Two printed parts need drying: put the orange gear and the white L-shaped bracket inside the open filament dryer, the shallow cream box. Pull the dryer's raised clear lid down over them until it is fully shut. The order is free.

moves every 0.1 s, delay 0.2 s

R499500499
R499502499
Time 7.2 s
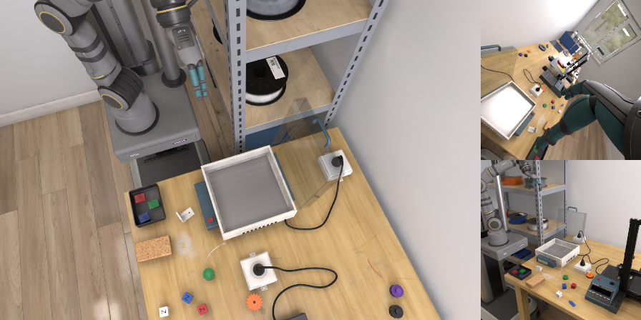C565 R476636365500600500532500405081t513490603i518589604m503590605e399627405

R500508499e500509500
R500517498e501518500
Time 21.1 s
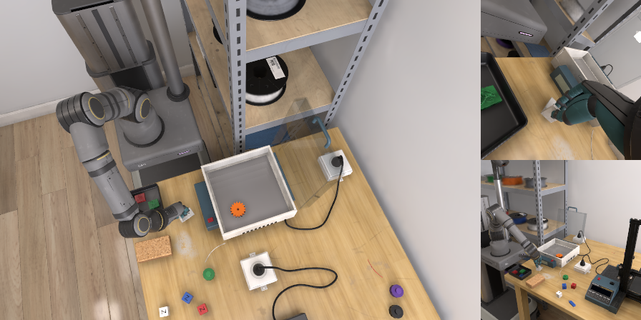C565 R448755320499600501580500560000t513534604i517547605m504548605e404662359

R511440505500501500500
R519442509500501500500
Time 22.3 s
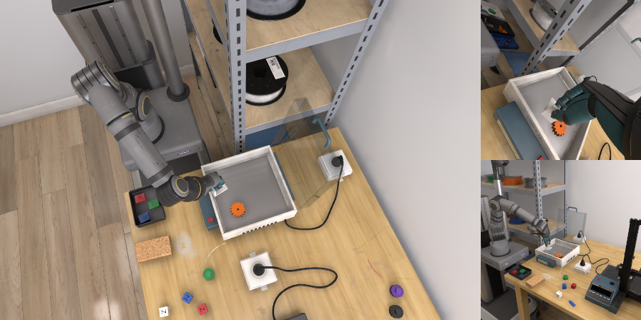C565 R479733336499600501582500558000t513534604i517547605m504547605e414653372

R512526506500501500500
R506518503
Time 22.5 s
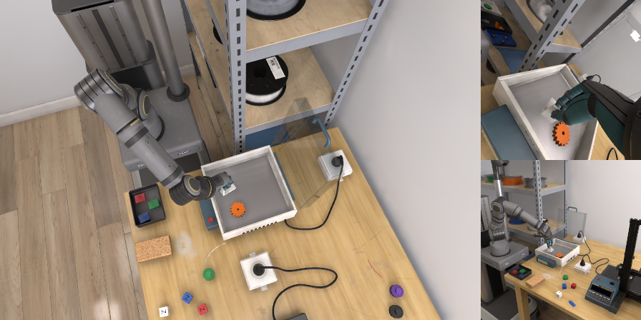C565 R485741339499600501582500557000t513534604i517547605m504547605e416656366

R502511501
R500506500t501506498i500496498m500498499
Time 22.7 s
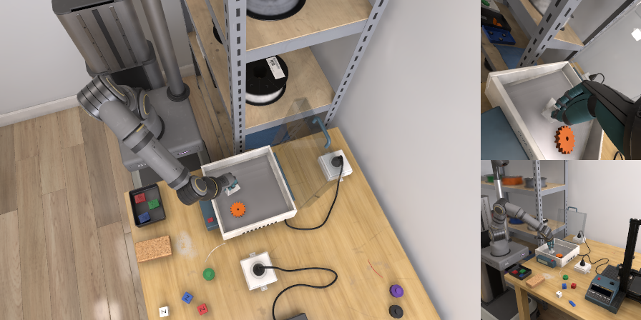C565 R487746340499600501582500557000t513534604i517547605m504547605e417658364

R499503500t499500500i500499500m500499500
Rt500499500i500501500m500501500
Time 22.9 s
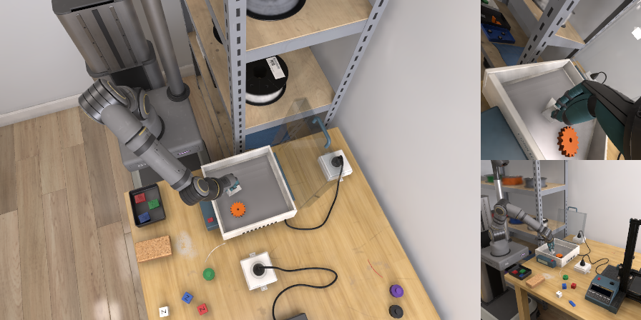C565 R488748340499600501582500557000t513534604i517547605m504547605e417658363

R500501499t500499500i500502500m500502500
Rt500499500i500503500m500503500
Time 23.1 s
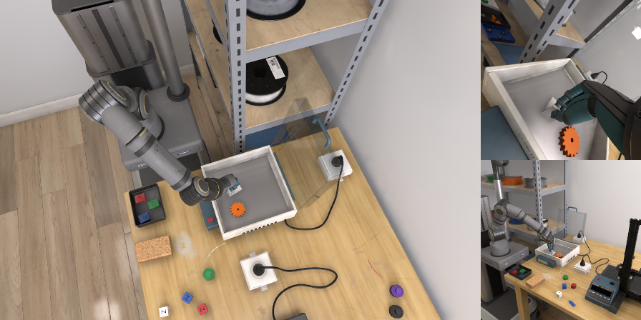C565 R488748340499600501582500557002t513533605i518548606m504548605e417658363

Rt500498500i500503500m500503500
Rt500493500i500505500m500505500
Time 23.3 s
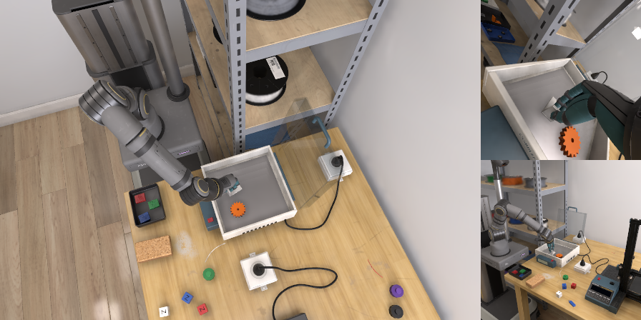C565 R488748340499600501582500557004t513532605i518549605m504549605e417658363

R499499500i500503500m500503500
Rm500502500
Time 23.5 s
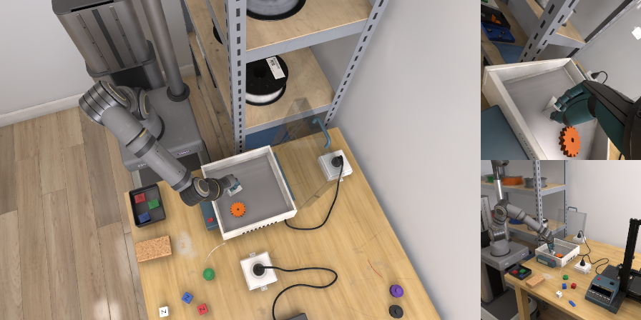C565 R488748340499600501582500557007t513531605i518551605m504551605e417658363

hold
hold
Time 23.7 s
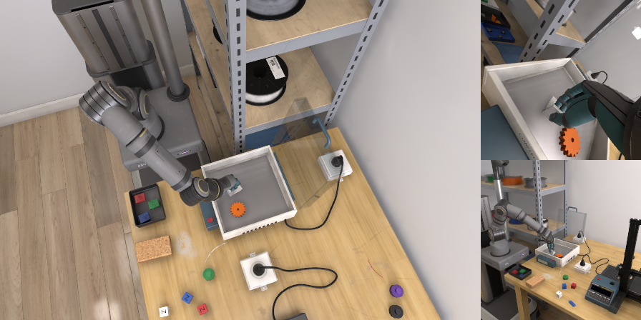C565 R488748340499600501582500557014t513527605i518553605m504553605e417658363

hold
R502488500
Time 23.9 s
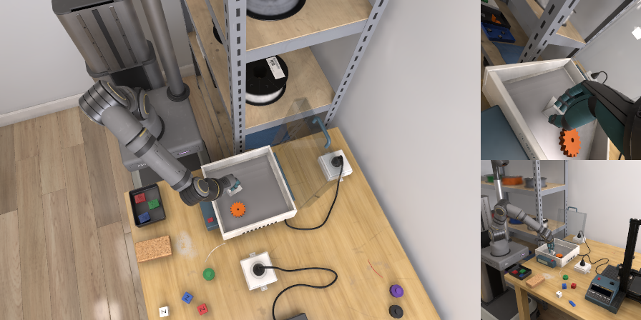C565 R488748340499600501582500557015t513525605i518553605m504553605e417658363

R506474501500500499500t500498500i500502500m500502500
R513459503502502497500t500497500i500503500m500503500
R520451504503503494500m500503500
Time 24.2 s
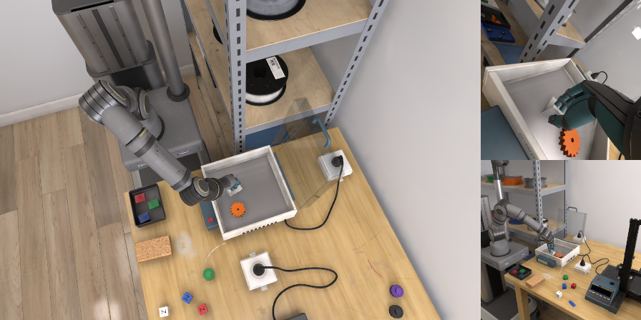C565 R488746340499600501582500557016t513525605i518553605m504553605e417657365

R526447506505504492500
R530445507506505491500
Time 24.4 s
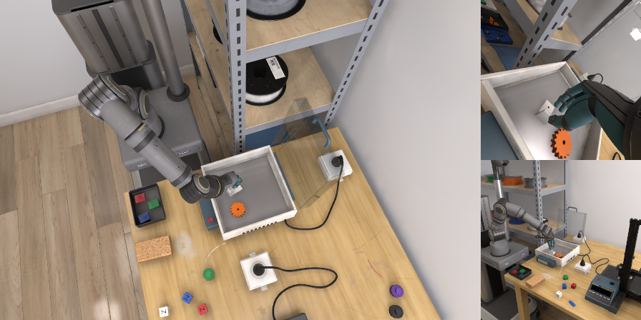C565 R491739341501600502583498556019t513523605i518555605m503555605e417656368

R533446508506506491500
R534447508506506491500
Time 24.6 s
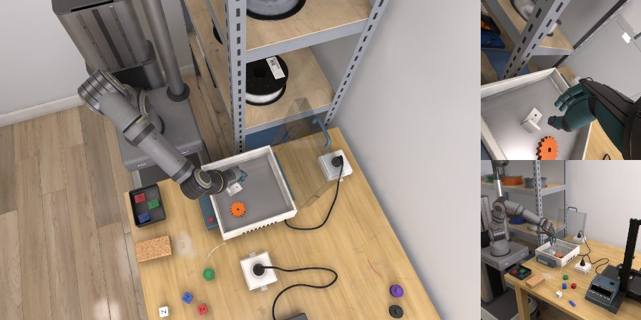C565 R496730342506600505584493554021t513522605i518556605m503556605e417654370

R535448508506505490500
R535448508506505490500
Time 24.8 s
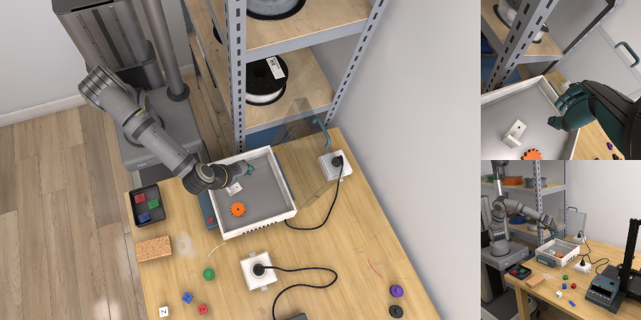C565 R502720344511599508585486550021t512522605i518556605m503557605e418654371

R537449509506505490500
R537450509505506490500
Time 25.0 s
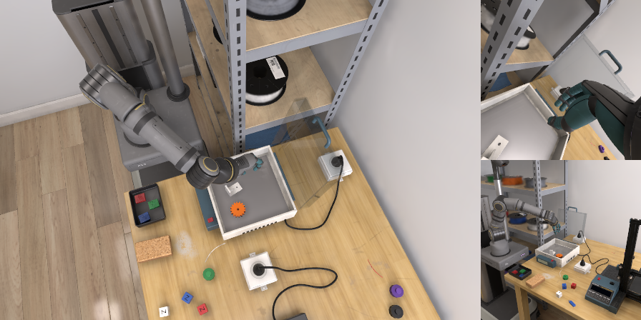C565 R508711345517598511586480547021t512522605i518556605m503557605e419654372

R538451509505506489500
R538451509505506489500
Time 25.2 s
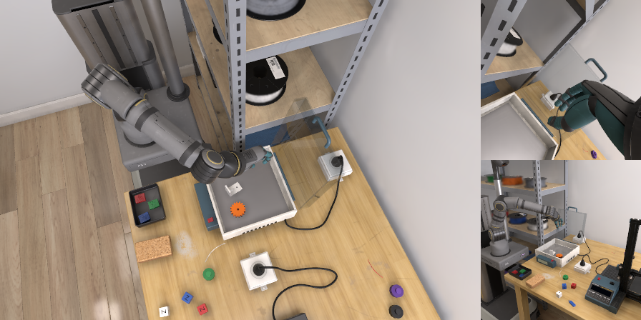C565 R515702347523596513586474544021t512522605i518556605m503557605e420654372

R539452509505506489500
R540452509505506489500
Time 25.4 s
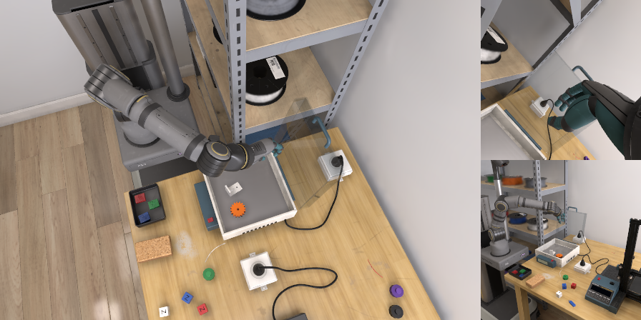C565 R522694348529594515586467539021t512522605i518556605m503557605e422654371

R541454510504505489500
R541456510504505490500
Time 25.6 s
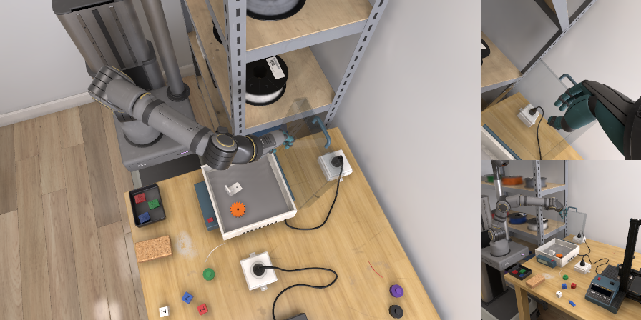C565 R529685350536592517585461535021t512522605i518556605m503557605e425655370

R538464510503505491500
R531474508503504492500
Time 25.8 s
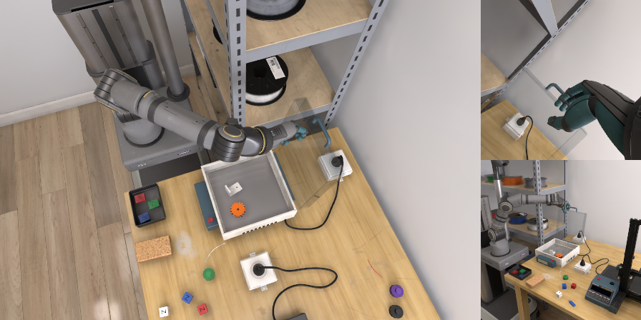C565 R536677352542589518583455532021t512522605i518556605m503557605e429657369

R520485505
R509493502
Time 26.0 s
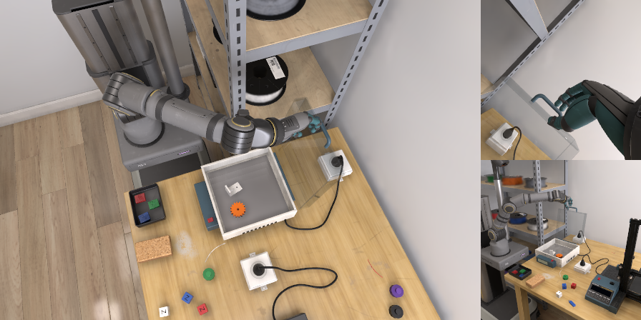C565 R542672353545587518582451529021t512522605i518556605m503557605e431658369

hold
hold
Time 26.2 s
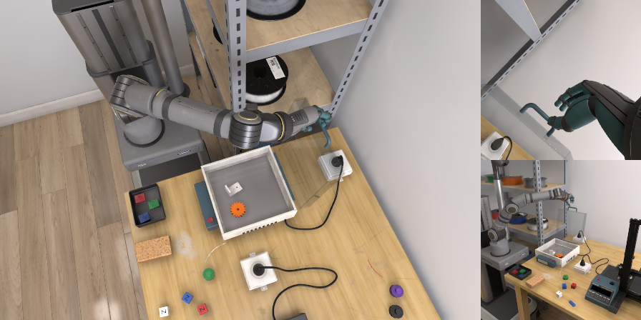C565 R547669355549585518581448527021t512522605i518556605m503557605e434660368

hold
hold
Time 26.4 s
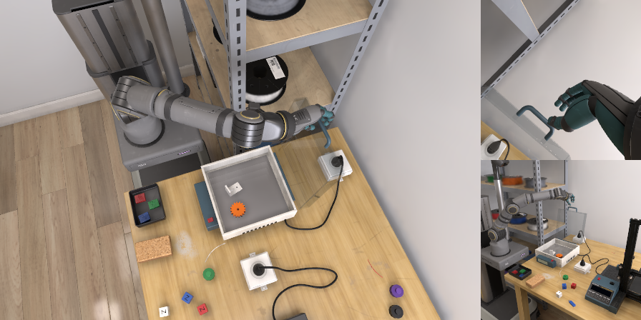C565 R547669355550585518581447527021t512522605i518556605m503557605e434660368

hold
R498498499
R498498498
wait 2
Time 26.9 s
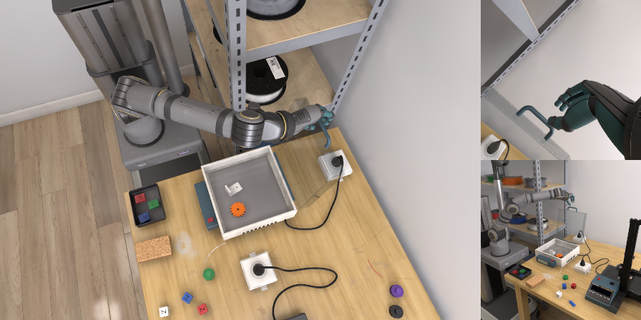C565 R547668355550585518580447527021t512522605i518556605m503557605e434660368

hold
hold
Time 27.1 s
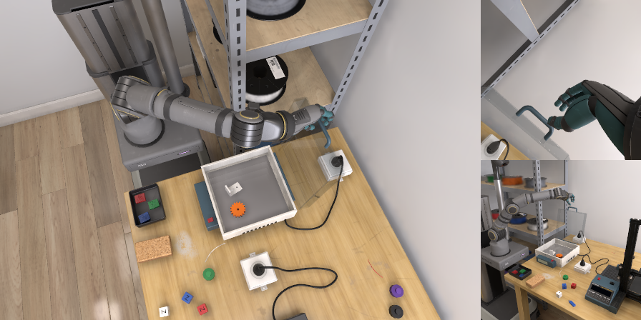C565 R547668355550585518580447527021t512522605i518556605m503557605e434660368

R503507502
R508515504
R513523506
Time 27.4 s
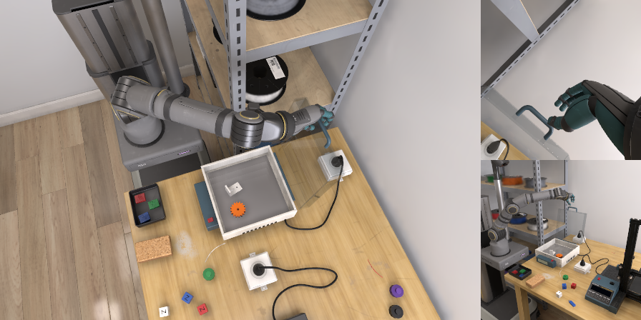C565 R547668355550585518580447527021t512522605i518556605m503557605e434660368

R514525506
R513522505
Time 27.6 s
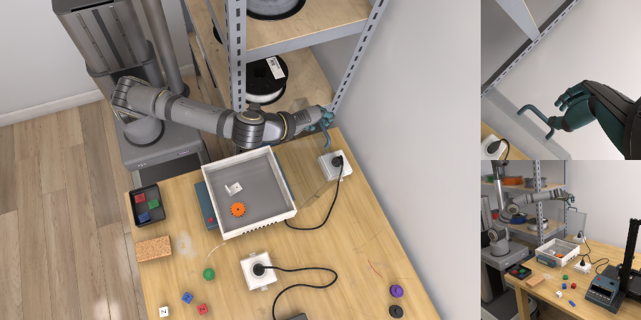C565 R549671355550585518580447527021t512522605i518556605m503557605e435660368

R509517504t500504500i500497500m500497500
R506511502t500506500i500494500m500495500
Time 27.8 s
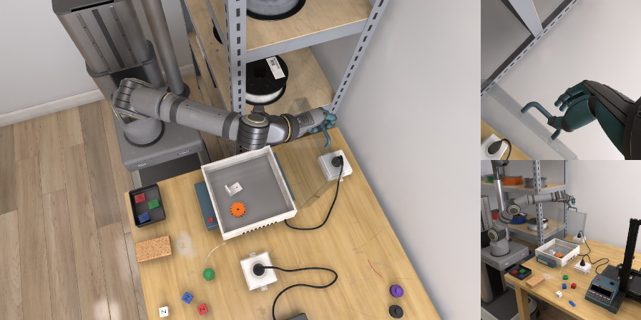C565 R551676357549585519581447527021t512522605i518556605m503557605e436661367

Rt500506500m500495500
R501502500t500506500i500494500m500495500
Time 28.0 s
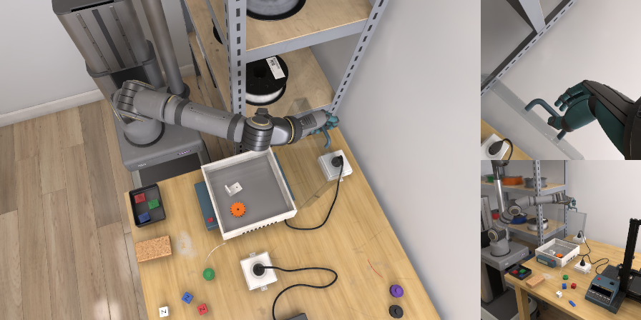C565 R553679357549585518581447527019t513524605i518555606m503555605e437662367

Rt500505500i500494500m500495500
Rt500501500i500494500m500495500
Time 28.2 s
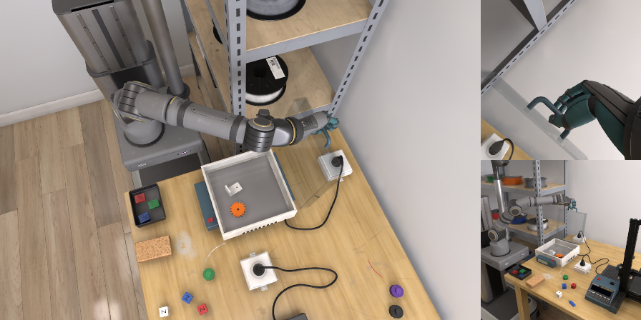C565 R554680357550585518580447527011t513528605i518551606m504552605e437662367

Ri500494500m500494500
Ri500495499m500494499
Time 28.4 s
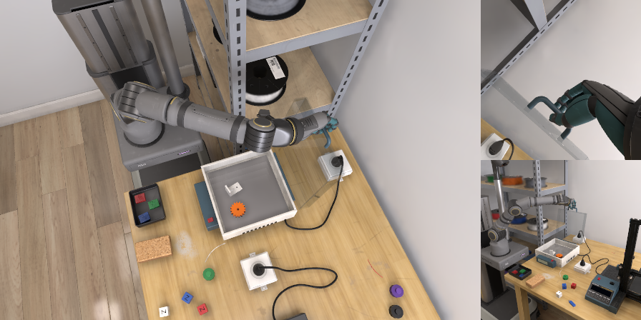C565 R554680357550585518580447527007t513529605i518548606m504549606e437662366

Rt500504499i500497499m500499499
Rt501509498i500495498m500500499
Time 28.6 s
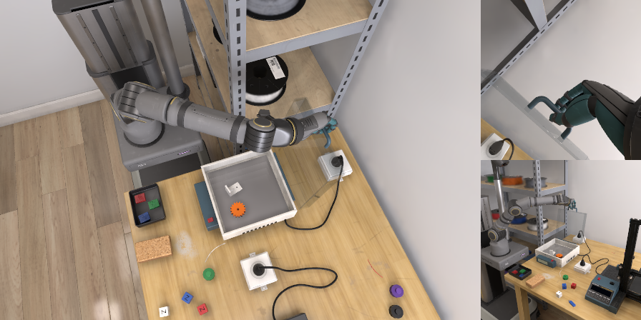C565 R554680358550585518580447527005t513529605i518546606m503547606e437662366

Rt501513496i499494497m500499499
Rt501513496i499492497m500497499
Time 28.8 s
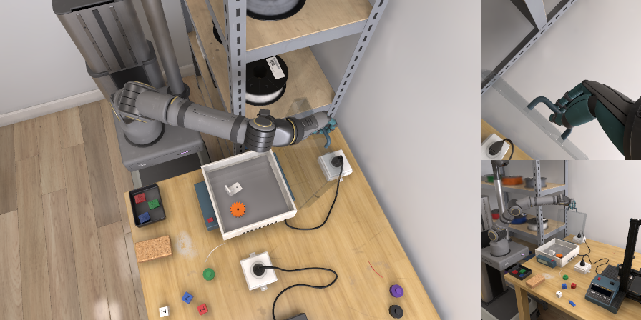C565 R554680358550585518581447527003t512529605i518545606m503546605e437662367

hold
Rt501512496
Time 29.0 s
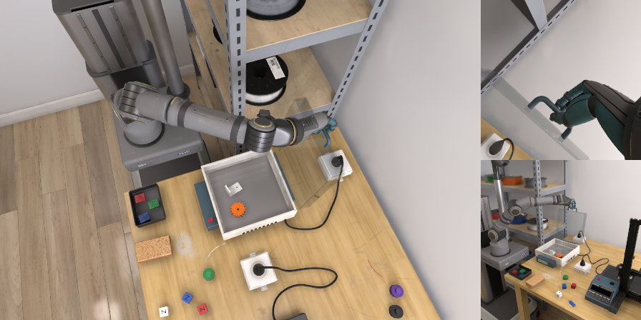C565 R554680358549585518581447527001t513531605i518544606m503545605e437662366

hold
R498497499
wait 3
R489495497
R479493493
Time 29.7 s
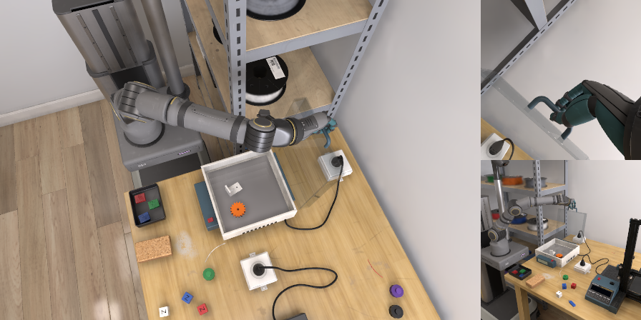C565 R554680357549585518581447527001t513530605i518544606m503545605e437662366

R465491488
R455491484
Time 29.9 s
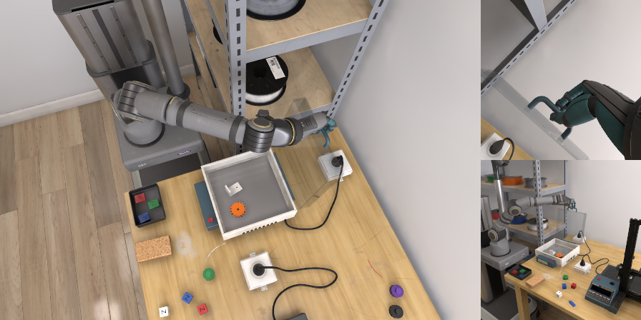C565 R551679357550585518580447527001t513530605i518544606m503545605e435661367

R446492481501499501500
R441496480
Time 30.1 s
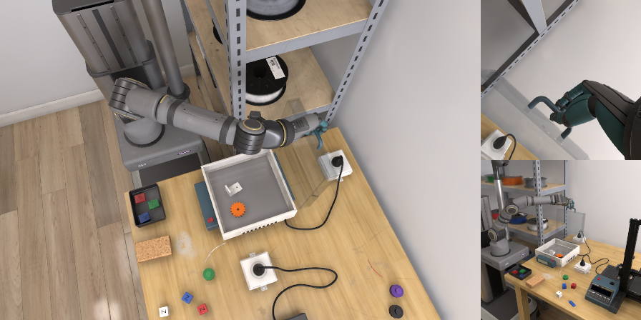C565 R544678354550585518580447527001t513530605i518544606m503545605e429658368

R438501479
R438506479
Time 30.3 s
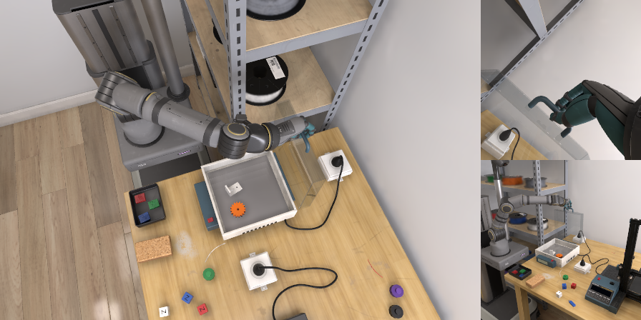C565 R534677351549585519581447527001t513530605i518544605m503545605e423655370

R438510479
R440515480501499501500
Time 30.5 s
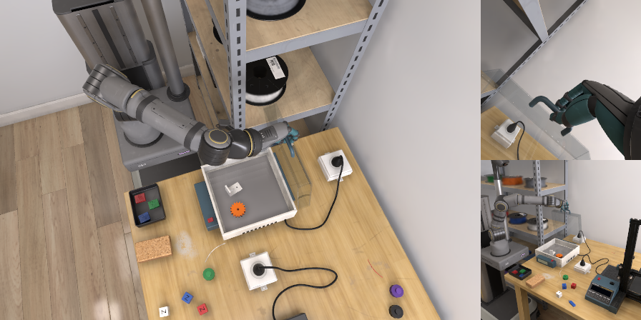C565 R524679347549585519581447527001t513530605i518543605m503544605e417652374

R441520480
R443525481501499502500
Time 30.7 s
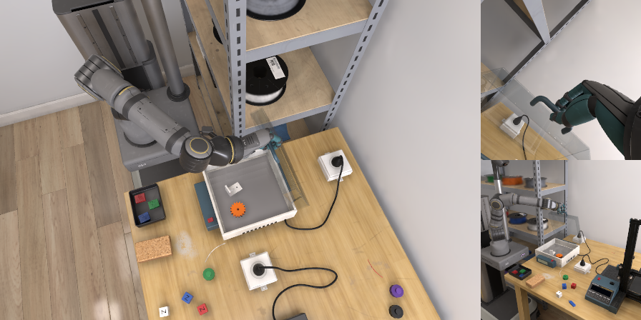C565 R514681344549585519581447527001t513530605i517543605m503544605e414651379

R445529481
R448533482
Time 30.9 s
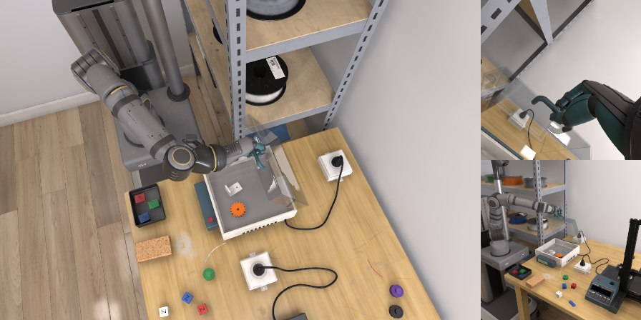C565 R504686341549585520581448527001t513530605i517543605m503544605e412650382

R451538483
R453542484501499501500
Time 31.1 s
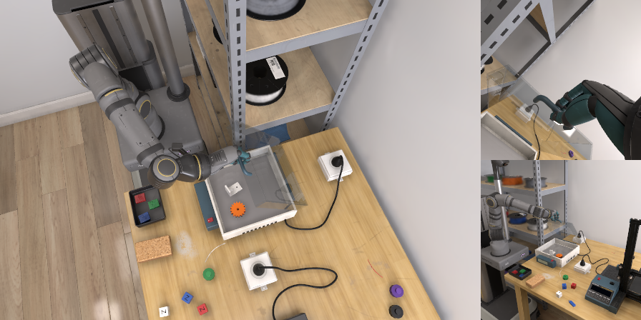C565 R496692338548585520581448527000t513531605i517543605m503544605e411649383

R457546485
R460549487501499502500
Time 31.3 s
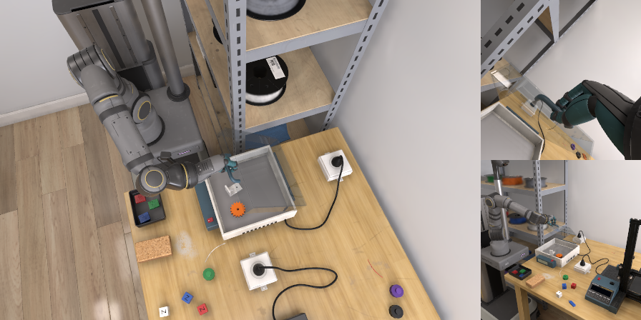C565 R488699335548585521581448527000t513532605i517543605m503544605e409650381

R465552488
R469554489
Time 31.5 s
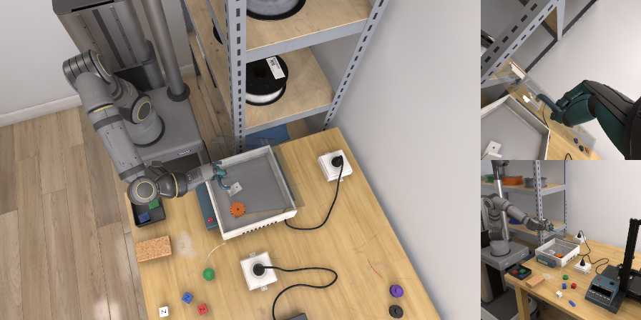C565 R481708333548585521581448527000t513532604i518544606m503544605e407651378

R474555491
R478553493
